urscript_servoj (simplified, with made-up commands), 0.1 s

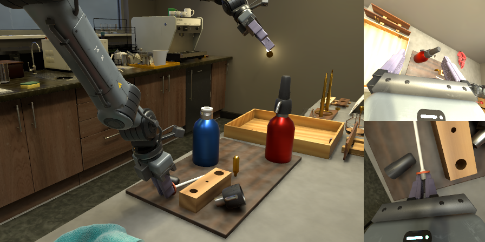R joints -8 32 -63 75 4 -23 -154, 194 -155 34, 29 25 -92, 65 -76 0, 11. L joints 22 47 -30 87 -50 -2 -114, 562 234 386, 45 -63 -63, -54 -75 37, 94. Torso joints 747. Base. Camera 181 -857 432, 7 95 -29, 100 -8 0
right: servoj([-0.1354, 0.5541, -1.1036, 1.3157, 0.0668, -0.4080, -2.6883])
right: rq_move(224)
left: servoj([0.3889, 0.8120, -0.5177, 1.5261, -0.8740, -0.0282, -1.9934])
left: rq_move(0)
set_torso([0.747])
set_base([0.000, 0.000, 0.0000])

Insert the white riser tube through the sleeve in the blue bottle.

right: servoj([-0.1413, 0.5714, -1.1022, 1.3476, 0.0669, -0.4233, -2.6855])
right: rq_move(255)
set_base([0.000, 0.000, -0.0001])
